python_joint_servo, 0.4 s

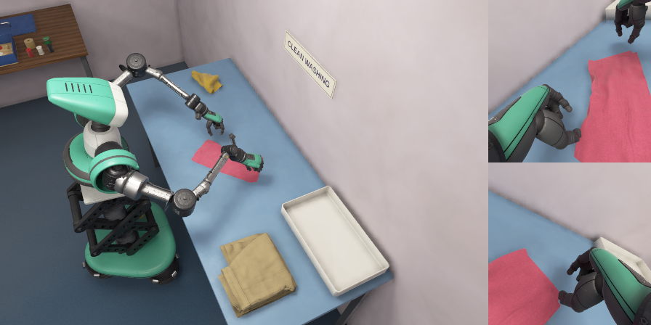R joints 79 45 -71 86 38 -67 64, 680 -245 881, 14 2 -99, 94 -31 13, 20, tips 15 22 124, 15 71 126, 6 44 74, -10 41 66, -22 39 59. L joints 119 33 -119 97 77 -39 62, 588 39 898, -5 -17 -98, -96 26 1, 22, tips 15 -21 125, 15 -72 126, 7 -44 74, -10 -41 66, -21 -39 60. Torso joints 206. Base. Camera 124 -1248 2320, 28 57 -77, 91 -42 2
right.servo_j([1.378, 0.789, -1.231, 1.499, 0.670, -1.168, 1.112])
right.gripper.move(0.020)
right.move_thumb(0.015, 0.022, 0.124)
right.move_index(0.015, 0.071, 0.126)
right.move_middle(0.006, 0.044, 0.074)
right.move_ring(-0.010, 0.041, 0.066)
right.move_little(-0.022, 0.039, 0.059)
left.servo_j([2.071, 0.583, -2.078, 1.691, 1.341, -0.686, 1.077])
left.gripper.move(0.022)
left.move_thumb(0.015, -0.021, 0.125)
left.move_index(0.015, -0.072, 0.126)
left.move_middle(0.007, -0.044, 0.074)
left.move_ring(-0.010, -0.041, 0.066)
left.move_little(-0.021, -0.039, 0.060)
torso.move(0.206)
base.move(0.000, 0.000, 0.000)

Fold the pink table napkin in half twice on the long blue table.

right.servo_j([1.458, 0.698, -1.258, 1.338, 0.861, -1.041, 0.748])
right.gripper.move(0.024)
right.move_thumb(0.015, 0.020, 0.124)
right.move_index(0.015, 0.073, 0.126)
right.move_middle(0.007, 0.043, 0.073)
right.move_little(-0.021, 0.040, 0.059)
left.servo_j([2.126, 0.541, -2.113, 1.778, 1.166, -0.871, 1.483])
left.gripper.move(0.023)
left.move_thumb(0.015, -0.020, 0.125)
left.move_index(0.015, -0.074, 0.126)
left.move_middle(0.006, -0.044, 0.074)
